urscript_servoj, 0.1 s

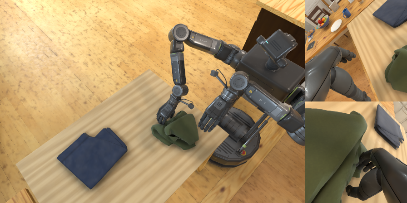R joints -45 131 32 117 50 -41 88, 522 -264 779, 0 0 -100, 100 0 0, 49, tips 15 15 124, 21 79 126, 4 79 126, -12 80 122, -27 82 109. L joints 129 10 -82 88 82 -97 77, 503 -42 1084, 0 0 -100, -100 0 0, 96, tips 15 12 123, 21 -106 124, 4 -106 125, -13 -107 122, -28 -104 102. Torso joints 171. Base. Camera 1005 124 1965, -36 -39 -85, -72 69 -1
servoj([-0.7908, 2.2814, 0.5568, 2.0405, 0.8660, -0.7089, 1.5348]) # right
rq_move(125) # right
set_thumb([0.015, 0.015, 0.124]) # right
set_index([0.021, 0.079, 0.126]) # right
set_middle([0.004, 0.079, 0.126]) # right
set_ring([-0.012, 0.080, 0.122]) # right
set_little([-0.027, 0.082, 0.109]) # right
servoj([2.2602, 0.1821, -1.4239, 1.5381, 1.4311, -1.6877, 1.3386]) # left
rq_move(0) # left
set_thumb([0.015, 0.012, 0.123]) # left
set_index([0.021, -0.106, 0.124]) # left
set_middle([0.004, -0.106, 0.125]) # left
set_ring([-0.013, -0.107, 0.122]) # left
set_little([-0.028, -0.104, 0.102]) # left
set_torso([0.171])
set_base([0.000, 0.000, 0.0000])

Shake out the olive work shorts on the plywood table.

servoj([-0.8002, 2.2852, 0.5580, 2.0338, 0.8634, -0.7048, 1.5363]) # right
rq_move(124) # right
set_thumb([0.015, 0.014, 0.124]) # right
set_index([0.022, 0.079, 0.126]) # right
set_middle([0.004, 0.079, 0.125]) # right
set_little([-0.028, 0.082, 0.109]) # right
servoj([2.2602, 0.1817, -1.4239, 1.5369, 1.4310, -1.6877, 1.3378]) # left
